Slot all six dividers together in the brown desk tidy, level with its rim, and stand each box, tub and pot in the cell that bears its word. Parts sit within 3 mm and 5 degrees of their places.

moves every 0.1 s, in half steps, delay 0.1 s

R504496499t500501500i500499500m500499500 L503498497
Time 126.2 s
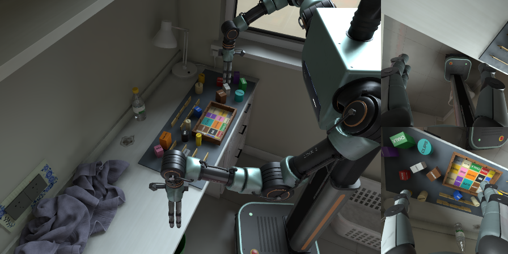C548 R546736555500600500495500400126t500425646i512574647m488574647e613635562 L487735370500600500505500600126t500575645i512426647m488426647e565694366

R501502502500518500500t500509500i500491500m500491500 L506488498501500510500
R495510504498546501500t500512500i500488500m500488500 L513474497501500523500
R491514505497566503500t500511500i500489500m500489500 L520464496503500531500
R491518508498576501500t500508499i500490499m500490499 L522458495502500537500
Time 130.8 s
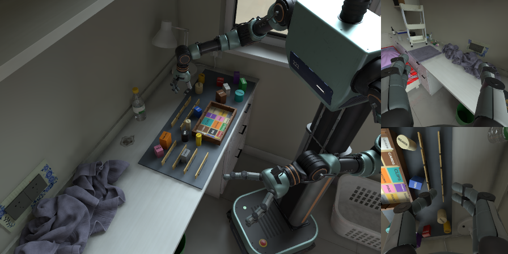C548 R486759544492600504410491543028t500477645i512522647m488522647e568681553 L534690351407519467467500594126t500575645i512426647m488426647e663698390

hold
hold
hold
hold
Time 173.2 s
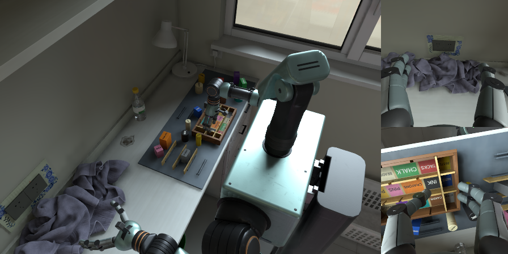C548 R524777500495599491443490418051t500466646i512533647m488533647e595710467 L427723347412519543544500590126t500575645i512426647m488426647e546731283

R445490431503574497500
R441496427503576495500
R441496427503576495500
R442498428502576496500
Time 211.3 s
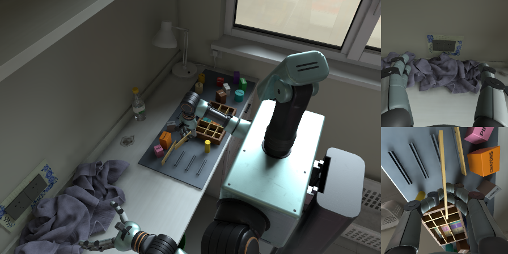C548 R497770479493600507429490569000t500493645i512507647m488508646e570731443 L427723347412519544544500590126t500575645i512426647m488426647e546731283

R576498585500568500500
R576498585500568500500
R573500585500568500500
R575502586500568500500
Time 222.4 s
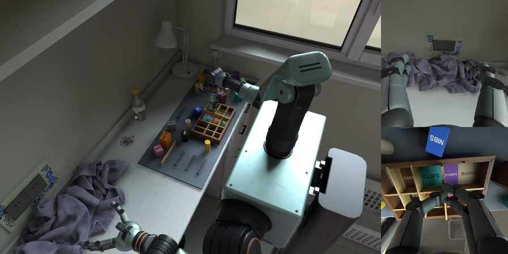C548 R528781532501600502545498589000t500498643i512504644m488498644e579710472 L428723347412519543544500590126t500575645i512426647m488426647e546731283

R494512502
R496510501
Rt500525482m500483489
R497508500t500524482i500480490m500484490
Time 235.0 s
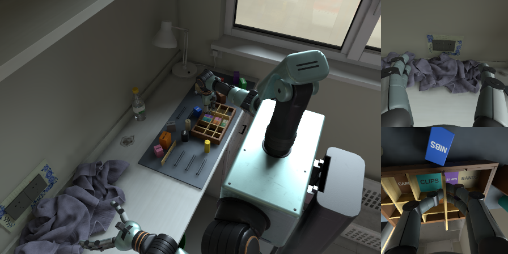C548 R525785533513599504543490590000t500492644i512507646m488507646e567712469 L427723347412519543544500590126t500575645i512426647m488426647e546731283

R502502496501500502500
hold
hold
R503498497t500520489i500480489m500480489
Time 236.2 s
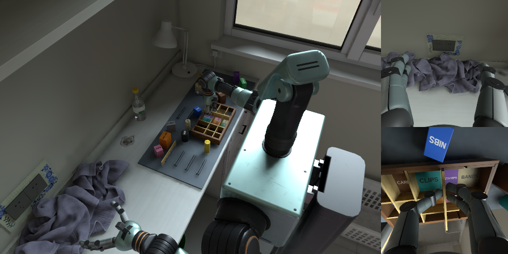C548 R527785532511599505543490590007t500487645i512511647m488511646e570712469 L427723347412519543544500590126t500575645i512426647m488426647e546731283

R527494485500498503500t500499501m500502500
R527496485t500498501
R527496485
R527496485
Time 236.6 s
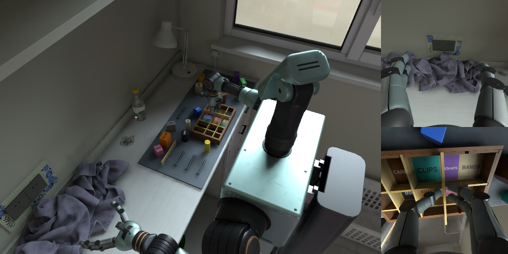C548 R533785529510599506542491590011t500486645i512514647m488513646e580712469 L428723347412519543544500590126t500575645i512426647m488426647e546731283

R525494487501500502500
R515496490
R506496495
hold
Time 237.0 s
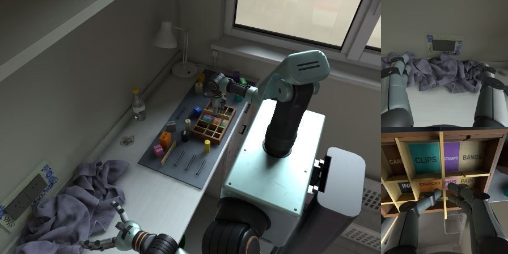C548 R537784527509599506542491590011t500485646i512514647m488513646e587711469 L428723347412519543544500590126t500575645i512426647m488426647e546731283

hold
Rt500504500i500495500m500496500
Rt500505500m500495500
Rt500505500i500494500
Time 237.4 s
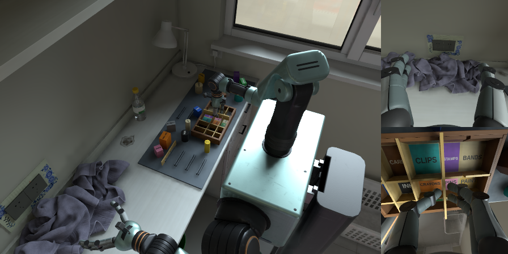C548 R536784528509599506542491590008t500487646i512512647m488512647e587711469 L427723347412519543544500590126t500575645i512426647m488426647e546731283

Rt500505500i500494500m500495500
Rt500503500i500494500m500495500
Rt500502499i500498499m500499500
Rt500513493i500490494m500491495
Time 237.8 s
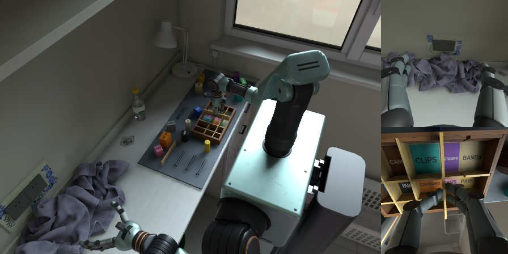C548 R536784528509599506542491590001t500490646i512508648m488508647e587711469 L427723347412519543544500590126t500575645i512426647m488426647e546731283

Rt500525485i500481489m500483490
Rt500532478i500475485m500476486
Rt500530480m500477487
hold
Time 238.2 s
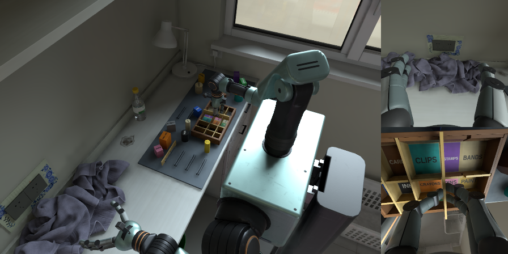C548 R536785527509599506542491590000t500492645i512507646m488507646e587711469 L427723347412519543544500590126t500575645i512426647m488426647e546731283

R500494497
R500492497
hold
hold
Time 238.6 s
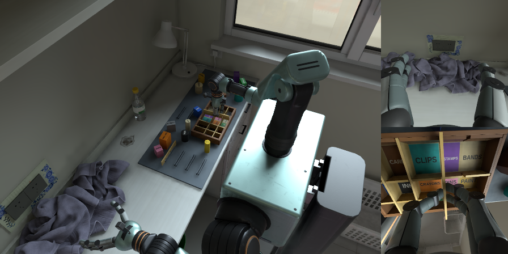C548 R537784528509599506542491590000t500492644i512507646m488507646e587711469 L428723347412519543544500590126t500575645i512426647m488426647e546731283

hold
R500498497501500502500
R499500498501500504500
R499502498502500506500
R499504498502500506500
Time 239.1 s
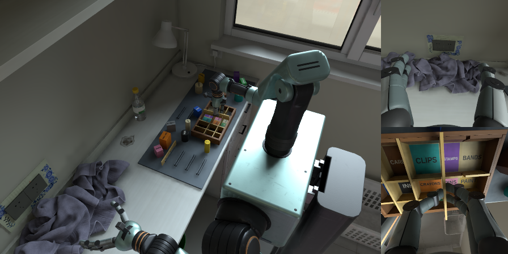C548 R536784527508600506542491590000t500492644i512507646m488507646e588710469 L428723347412519543544500590126t500575645i512426647m488426647e546731283

R502506499504500507500
R502506499
R502502496501500504500
R502500496
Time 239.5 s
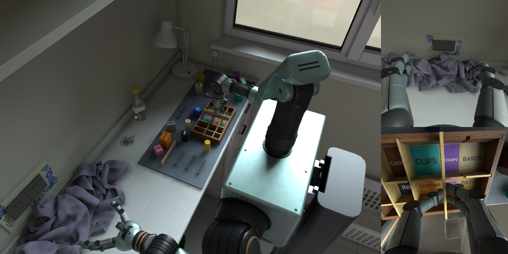C548 R537785527504600508543491590000t500492644i512507646m488507646e590710469 L428723347412519543544500590126t500575645i512426647m488426647e546731283

hold
hold
R503512497503500503500
R503522497504500505500
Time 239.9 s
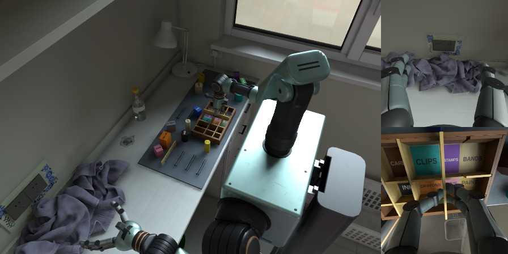C548 R537785527503600509543491590000t500492644i512507646m488507646e591709469 L428723347412519543544500590126t500575645i512426647m488426647e546731283

R502526496
R500524497500500503500
R502522499
R502518499
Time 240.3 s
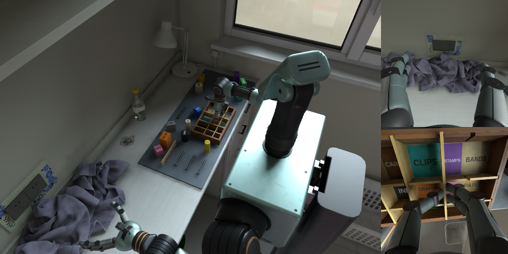C548 R537790527500600510543491590000t500492644i512507646m488507646e592711468 L428723347412519543544500590126t500575645i512426647m488426647e546731283

R502512496
hold
R503502497
R502498499
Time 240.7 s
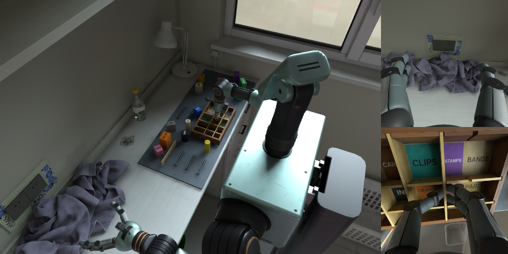C548 R537791527500599510543491590000t500493644i512507646m488507646e591712467 L428723347412519543544500590126t500575645i512426647m488426647e546731283

R502496499
hold
hold
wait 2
R502498499
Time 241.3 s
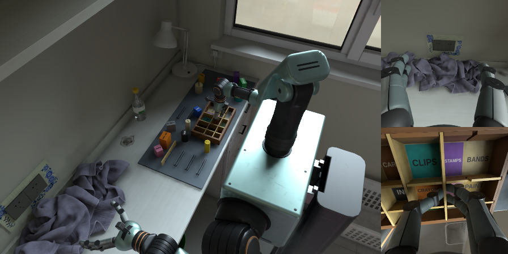C548 R537791527500600510543491590000t500493644i512507646m488507646e591711468 L427723347412519543544500590126t500575645i512426647m488426647e546731283

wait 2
Rt500522487i500481490m500482490
Rt500508496i500493497m500493497
R502496499t500499500i500501500m500501500
Rt500498500i500502500m500502500
R500494497t500497500i500503500m500503500
R500492497t500497500i500504500m500504500
R502480496t500487500i500513500m500512500
R502466496502498499500t500480500i500520500m500520500
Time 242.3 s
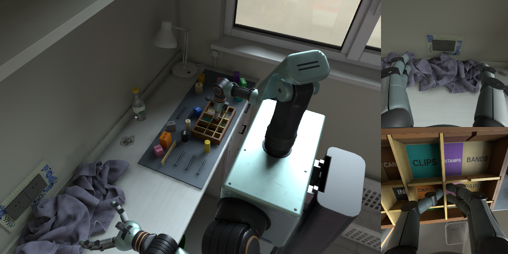C548 R537790527500600510543491590005t500488645i512511646m488510646e591711468 L427723347412519543544500590126t500575645i512426647m488426647e546731283

R494452492500488500500t500474500i500526500m500526500
R484446484500474500500i500520500m500521500
R469454476500450500500t500488500m500513500
R459472467499432498500
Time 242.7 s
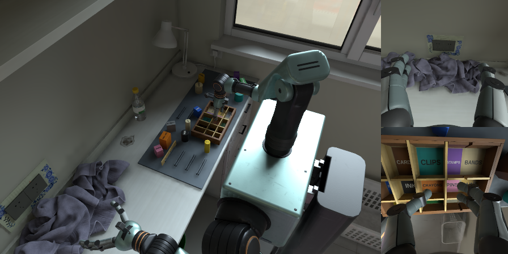C548 R535782526499599510534491593054t500464645i512534647m488534646e595707470 L428723347412519543544500590126t500575645i512426647m488426647e546731283

R451480460497422500500
R449482461497420500500
R451480463499420498500i500501500
R449482461499420498500
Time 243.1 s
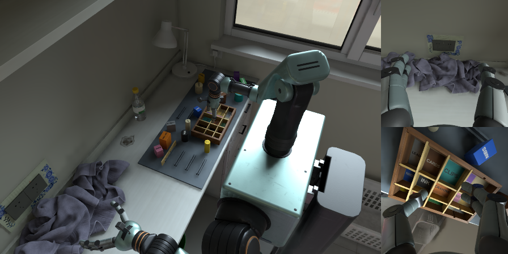C548 R526777519495600507483492598064t500459645i512539647m488540646e593709469 L427723347412519543544500590126t500575645i512426647m488426647e546731283

R451484463499422498500
R449486461499420498500
R449488461502420499500
R449490461502420499500
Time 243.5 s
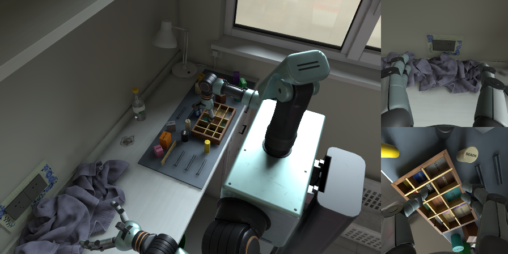C548 R515774512493600503432493573064t500459645i512540646m488540646e585714467 L427723347412519543544500590126t500575645i512426647m488426647e546731283

R452492462500422497500
R451494460500422497500
R448494460500420497500
R449494461502420499500
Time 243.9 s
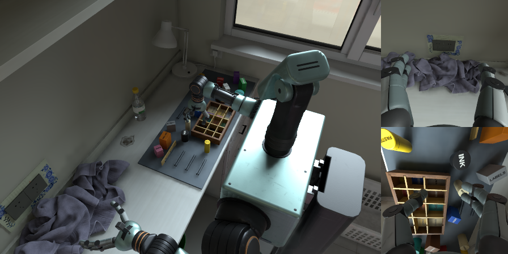C548 R504773504494600500403494524064t500459645i512540646m488540646e575719462 L427723347412519543544500590126t500575645i512426647m488426647e546731283

R451494463502422499500
R449496461502420499500
R449496461502422499500
R448496460502420499500
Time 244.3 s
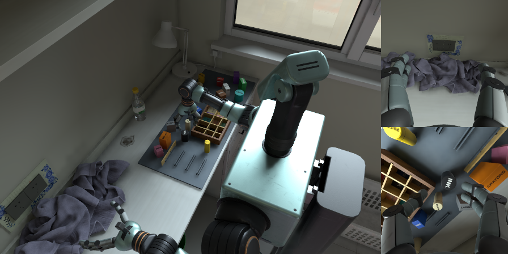C548 R493772496496600498405496468064t500459645i512540646m488540646e563723456 L427723347412519543544500590126t500575645i512426647m488426647e546731283

R448496460502420499500
R449498461503420500500
R449498461503422500500
R449498461503420500500
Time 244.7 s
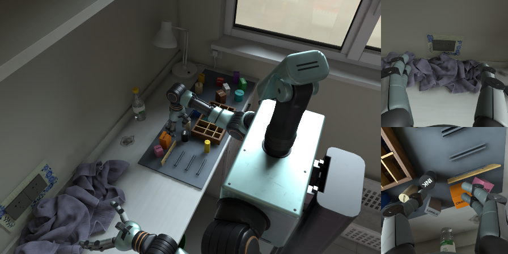C548 R482772488499600497439497421064t500459645i512540646m488540646e551724449 L427723347412519543544500590126t500575645i512426647m488426647e546731283

R451498460503420500500
R452498462503422500500
R451496463503422500500
R449498461503422500500
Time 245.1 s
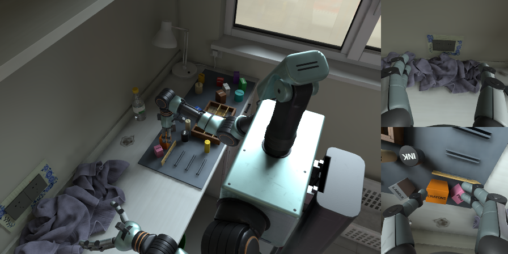C548 R471772480500600499491499400064t500459645i512540646m488540646e540724442 L427723347412519543544500590126t500575645i512426647m488426647e546731283

R454506463503428503500
R459518467501436502500
R474534478501460502500
R489542491
